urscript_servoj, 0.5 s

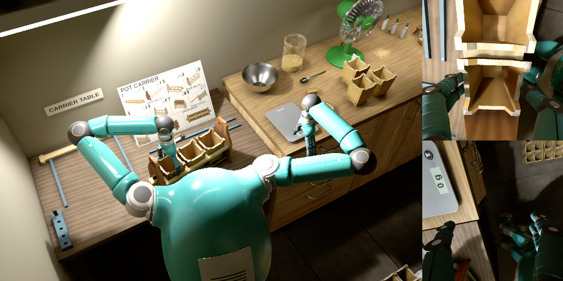R joints 109 140 -75 130 114 -92 -169, 263 -464 157, -1 0 -100, -100 -9 1, 126, tips 0 -76 146, 12 74 147, -12 74 147. L joints 130 65 -73 137 116 -86 123, 309 99 152, -1 0 -100, -92 -38 1, 83, tips 0 51 145, 12 -49 146, -12 -49 146. Torso joints 389. Base. Camera -712 158 1443, 64 -15 -75, -25 -97 -2
servoj([1.9085, 2.4462, -1.3169, 2.2725, 1.9864, -1.6093, -2.9477]) # right
rq_move(0) # right
set_thumb([0.000, -0.076, 0.146]) # right
set_index([0.012, 0.074, 0.147]) # right
set_middle([-0.012, 0.074, 0.147]) # right
servoj([2.2657, 1.1342, -1.2730, 2.3852, 2.0166, -1.4990, 2.1451]) # left
rq_move(87) # left
set_thumb([0.000, 0.051, 0.145]) # left
set_index([0.012, -0.049, 0.146]) # left
set_middle([-0.012, -0.049, 0.146]) # left
set_torso([0.389])
set_base([0.000, 0.000, 0.0000])

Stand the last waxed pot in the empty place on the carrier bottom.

set_middle([-0.012, 0.073, 0.147]) # right
servoj([2.2649, 1.1344, -1.2746, 2.3876, 2.0143, -1.4968, 2.1458]) # left
rq_move(59) # left
set_thumb([0.000, 0.060, 0.145]) # left
set_index([0.012, -0.058, 0.146]) # left
set_middle([-0.012, -0.058, 0.146]) # left
set_base([0.000, 0.000, 0.0001])
